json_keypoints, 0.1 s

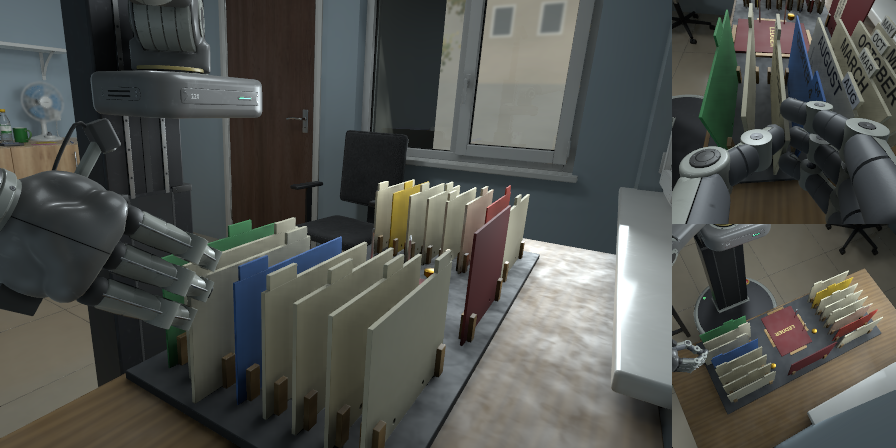R 476 -310 158, 12 81 -57, 99 -10 7, 0, tips 0 -11 175, 30 5 176, 0 13 179, -30 6 176. Base. Camera 827 -574 342, -52 81 -27, 84 55 4
{"arm": {"points": [461.4, -407.9, 226.7, 465.7, -309.3, 157.6, 485.5, -311.3, 159.0], "thumb": [0.0, -10.5, 174.9], "index": [30.3, 5.1, 175.6], "middle": [0.0, 12.7, 178.6], "ring": [-30.3, 6.1, 176.2]}, "base": [0.0, 0.0, 0.000]}

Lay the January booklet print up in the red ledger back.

{"arm": {"points": [462.6, -407.6, 227.6, 466.8, -309.1, 158.5, 486.6, -311.0, 159.8], "thumb": [0.0, -11.0, 175.0], "index": [30.3, 5.9, 175.5], "middle": [0.0, 13.2, 178.7], "ring": [-30.3, 6.6, 176.2]}}
